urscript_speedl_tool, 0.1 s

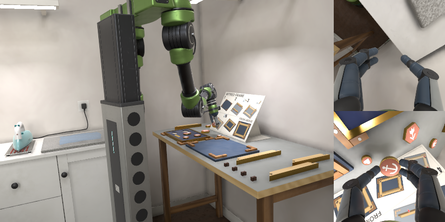R 296 364 1675, 18 87 45, -14 -43 89, 40, tips 0 -29 145, 12 29 146, -12 28 146. L -357 349 1970, 0 100 0, -93 0 38, 50, tips 0 34 145, 12 -33 147, -12 -33 147. Base. Camera 1292, -1 15 99, 100 6 0

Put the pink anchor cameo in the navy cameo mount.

speedl(in_tool([0.103, 0.067, 0.002, 0.34, 0.40, -1.10]), a=5) # right
rq_move(203) # right
set_thumb([0.000, 0.000, 0.000]) # right
set_index([0.000, 0.000, 0.000]) # right
set_middle([0.000, 0.000, 0.000]) # right
speedl(in_tool([0.000, 0.000, 0.000, 0.00, 0.00, 0.00]), a=5) # left
rq_move(153) # left
set_thumb([0.000, 0.000, 0.000]) # left
set_index([0.000, 0.000, 0.000]) # left
set_middle([0.000, 0.000, 0.000]) # left
set_base([0.000, 0.000, 0.00])
